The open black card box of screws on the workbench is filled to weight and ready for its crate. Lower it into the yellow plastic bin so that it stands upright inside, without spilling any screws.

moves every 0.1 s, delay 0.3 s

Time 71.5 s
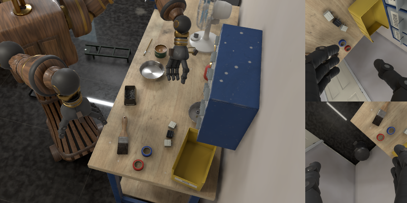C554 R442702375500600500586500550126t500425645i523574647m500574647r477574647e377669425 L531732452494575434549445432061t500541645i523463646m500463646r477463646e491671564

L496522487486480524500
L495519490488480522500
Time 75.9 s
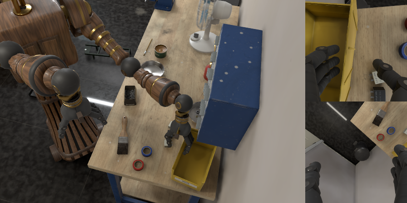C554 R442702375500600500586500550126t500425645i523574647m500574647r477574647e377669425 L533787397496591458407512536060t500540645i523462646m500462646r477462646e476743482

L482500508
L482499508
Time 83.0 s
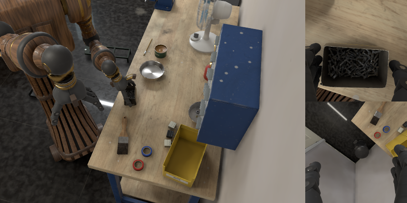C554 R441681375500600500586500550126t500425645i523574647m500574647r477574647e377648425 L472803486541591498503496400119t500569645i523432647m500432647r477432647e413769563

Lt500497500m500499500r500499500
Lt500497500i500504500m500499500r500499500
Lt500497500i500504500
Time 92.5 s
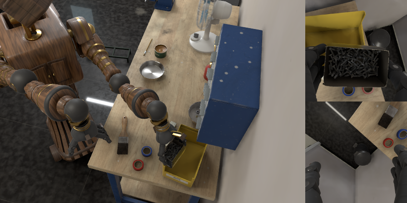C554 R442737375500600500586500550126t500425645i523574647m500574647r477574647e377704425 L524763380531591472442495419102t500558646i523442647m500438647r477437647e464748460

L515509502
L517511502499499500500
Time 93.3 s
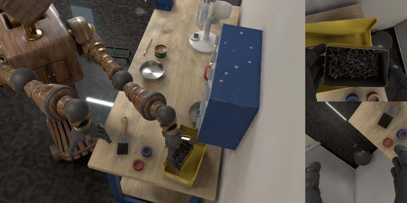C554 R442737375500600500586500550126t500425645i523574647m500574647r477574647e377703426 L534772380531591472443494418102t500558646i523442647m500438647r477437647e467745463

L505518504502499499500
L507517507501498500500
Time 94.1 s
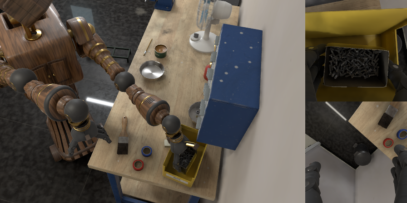C554 R442737375500600500586500550126t500425645i523574647m500574647r477574647e377703426 L542791384533591475447496415102t500558646i523442647m500438647r477437647e470751465

L507505508
L505504507500498500500
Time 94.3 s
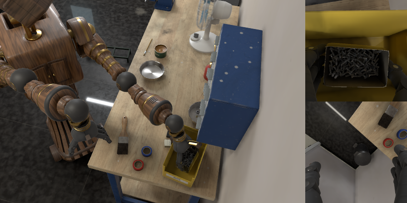C554 R442738375500600500586500550126t500425645i523574647m500574647r477574647e377703426 L545794387532592476449495414102t500558646i523442647m500438647r477437647e471752467

L504504506
L503506505500498500500
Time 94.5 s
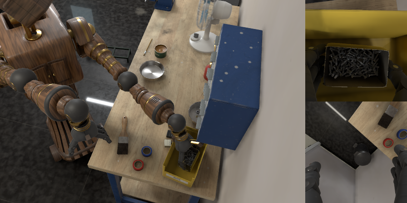C554 R442737375500600500586500550126t500425645i523574647m500574647r477574647e377703426 L547797389531592476451493413102t500558646i523442647m500438647r477437647e473753468

L503506504499498500500
L502504503
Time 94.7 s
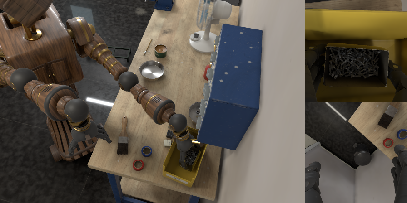C554 R442738375500600500586500550126t500425645i523574647m500574647r477574647e377703426 L549798391532592476453493412102t500558646i523442647m500438647r477437647e473754469

L500501502
L499501502500500501500
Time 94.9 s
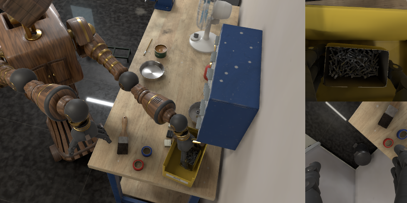C554 R442738375500600500586500550126t500425645i523574647m500574647r477574647e377703426 L549800392532592476454493412102t500558646i523442647m500438647r477437647e474754469

hold
hold
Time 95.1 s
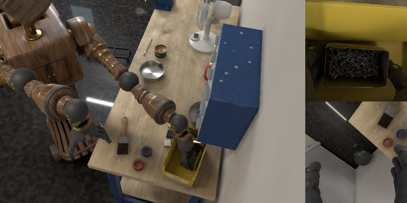C554 R442737375500600500586500550126t500425645i523574647m500574647r477574647e377703426 L550801392532592476455493411102t500558646i523442647m500438647r477437647e474755470

hold
L500498501500500500500
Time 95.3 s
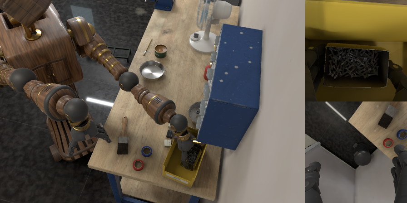C554 R441737375500600500586500550126t500425645i523574647m500574647r477574647e377703426 L550802393532592476455493411102t500558646i523442647m500438647r477437647e474755470

hold
L500498500
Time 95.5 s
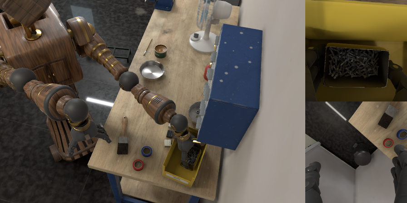C554 R441737375500600500586500550126t500425645i523574647m500574647r477574647e377703426 L550802393532592477455493411102t500558646i523442647m500438647r477437647e474755470

hold
L500500500t500483501i500510502m500508502r500509502
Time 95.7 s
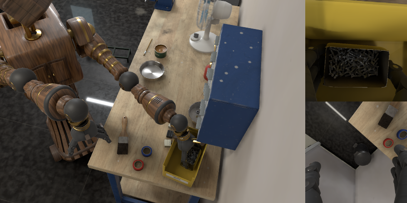C554 R441737375500600500586500550126t500425645i523574647m500574647r477574647e377703426 L550801393532592477455494411102t500558646i523442647m500438647r477438647e474756470

Lt500494501i500503501m500503501r500503501
Lt500501500i500499500m500499500r500499500
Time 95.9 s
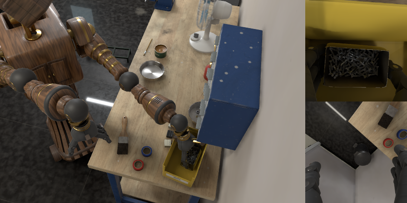C554 R442737375500600500586500550126t500425645i523574647m500574647r477574647e377703426 L550801393532592477455493411102t500558646i523442647m500438647r477437647e474756470

Lt500502500i500498500m500498500r500498500
Lt500503500i500497500m500497500r500497500
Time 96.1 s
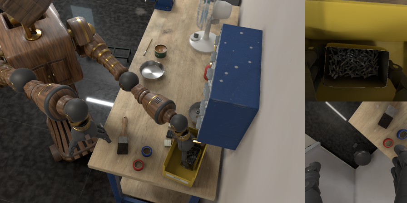C554 R441737375500600500586500550126t500425645i523574647m500574647r477574647e377703426 L550802393532592477455493411102t500558646i523442647m500438647r477437647e474755470

Lt500504500i500496500m500496500r500496500
Lt500512500i500490500m500492500r500492500
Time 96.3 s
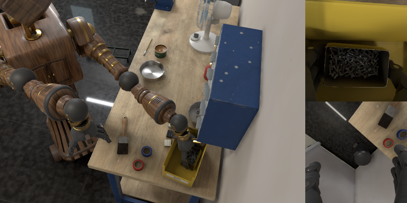C554 R441737375500600500586500550126t500425645i523574647m500574647r477574647e377703426 L550801393532592477455493411106t500560646i523440647m500436647r477436647e474755470

Lt500511499m500495500r500495500
Lt500508499r500498500
hold
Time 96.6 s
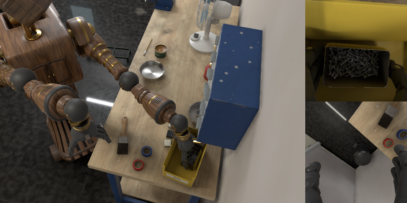C554 R441737375500600500586500550126t500425645i523574647m500574647r477574647e377703426 L550802393532592477455493411112t500563646i523437647m500433647r477432647e474755470

L499498500
L499494499501501499500
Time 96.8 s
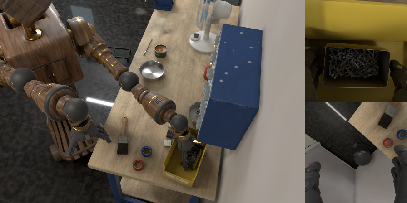C554 R441737375500600500586500550126t500425645i523574647m500574647r477574647e377703426 L550802393532592477455493411125t500571646i523430647m500428647r477428647e474755470

L498490497502503498500
L495487497502503497500
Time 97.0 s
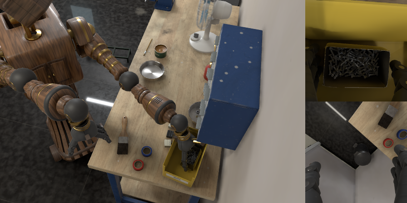C554 R441737375500600500586500550126t500425645i523574647m500574647r477574647e377703426 L550802393532592477455493411126t500572645i523429647m500429647r477429647e474755470

L492486499503503495500
L490487501503502494500
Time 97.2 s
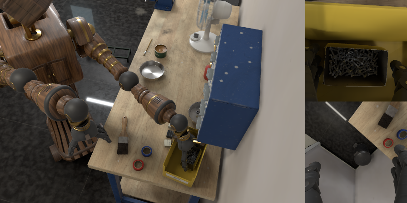C554 R442737375500600500586500550126t500425645i523574647m500574647r477574647e377703426 L550800392533592477454494412126t500573645i523429647m500429647r477429647e474755470

L489487501503502494500
L487488501502501494500
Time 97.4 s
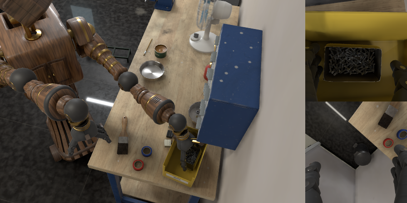C554 R441737375500600500586500550126t500425645i523574647m500574647r477574647e377703426 L549797392535591478451497413126t500573645i523429647m500429647r477429647e473755469

L487487501501501493500
L487486502500501493500
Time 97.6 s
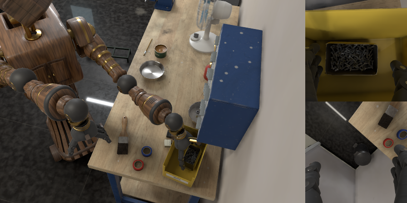C554 R441737375500600500586500550126t500425645i523574647m500574647r477574647e377703426 L547794392539590479450502413126t500573645i523429647m500429647r477429647e471760469

L486484503500501493500
L483479504499501492500
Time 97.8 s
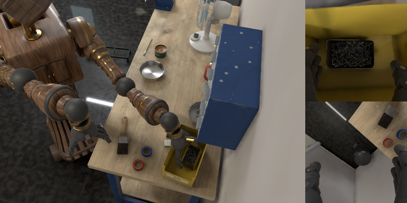C554 R441737375500600500586500550126t500425645i523574647m500574647r477574647e377703426 L544792392543588480449505414126t500573645i523429647m500429647r477429647e469764468

L480474504497500492500
L478470507496499493500
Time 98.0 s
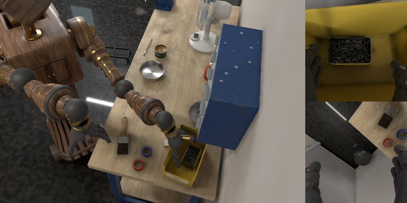C554 R441737375500600500586500550126t500425645i523574647m500574647r477574647e377703426 L541788392547586479449508414126t500573645i523429647m500429647r477429647e467769469

L476469509495499495500
L473470511494499497500
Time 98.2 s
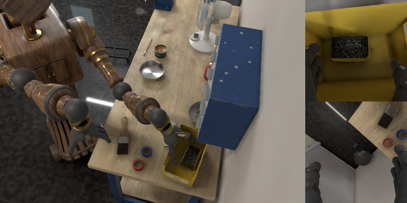C554 R442737375500600500586500550126t500425645i523574647m500574647r477574647e377703426 L537783393553582478449510415126t500573645i523429647m500429647r477429647e465774469

L472472513493498498500
L471475514492497499500
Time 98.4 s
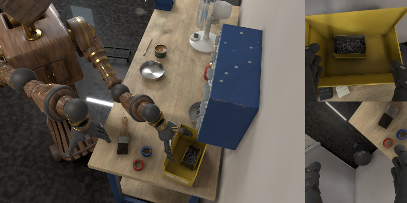C554 R441737375500600500586500550126t500425645i523574647m500574647r477574647e377703426 L532776395557579475450509414126t500573645i523429647m500429647r477429647e462778469

L470477514492497500500
L472480513493498501500
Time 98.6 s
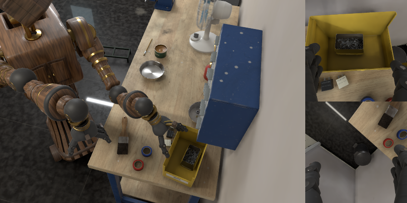C554 R441737375500600500586500550126t500425645i523574647m500574647r477574647e377703426 L526770397559576472451506413126t500573645i523429647m500429647r477429647e459781469

L475482512494499501500
L482487509496499500500
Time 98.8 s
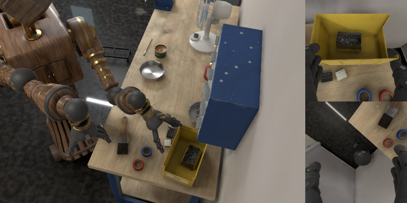C554 R441737375500600500586500550126t500425645i523574647m500574647r477574647e377703426 L520765400560574468453501412126t500573645i523429647m500429647r477429647e456784469

L488491506498499500500
L494496503499499501500
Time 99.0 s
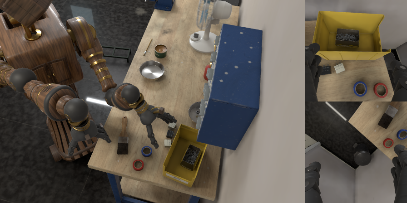C554 R441737375500600500586500550126t500425645i523574647m500574647r477574647e377703426 L514760403560572465454496411126t500573645i523429647m500429647r477429647e453786469

hold
hold
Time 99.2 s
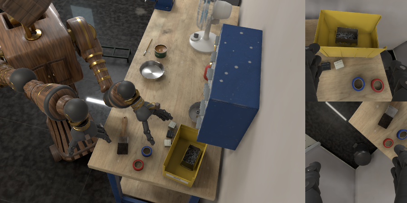C554 R441737375500600500586500550126t500425645i523574647m500574647r477574647e377703426 L510758405560571463454493411126t500573645i523429647m500429647r477429647e451787468

hold
hold
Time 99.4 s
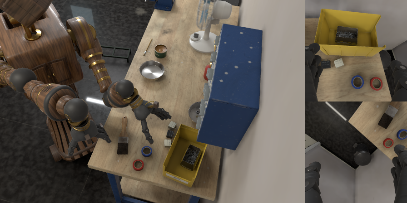C554 R441737375500600500586500550126t500425645i523574647m500574647r477574647e377703426 L509757405560571463455492411126t500573645i523429647m500429647r477429647e450787468

hold
hold
